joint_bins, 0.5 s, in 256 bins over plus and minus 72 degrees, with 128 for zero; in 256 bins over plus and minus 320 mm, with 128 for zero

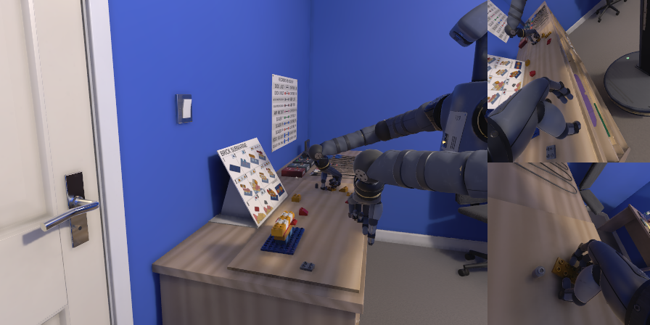R joints 55 64 -72 75 60 -104 149, 431 -561 5, 0 0 -100, -74 -67 0, 16, tips 17 24 107, 18 67 108, 6 44 70, -10 40 62, -21 39 56. L joints 59 73 -73 124 105 -59 -54, 360 211 101, 0 0 -100, 7 100 0, 46, tips 15 -16 124, 23 -77 126, 6 -77 125, -10 -41 66, -22 -39 59. Torso joints 668. Base. Camera 496 1068 440, 21 -96 -18, -98 -21 -1

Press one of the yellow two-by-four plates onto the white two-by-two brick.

134 128 128 136 129 119 131 3 128 128 128 128 128 128 128 128 127 128 128 126 128 128 127 128 128 128 128 128 128 128 122 128 128 128 128 128 128 128 128 128 128 128 128 128 128 128 128 128 128 128
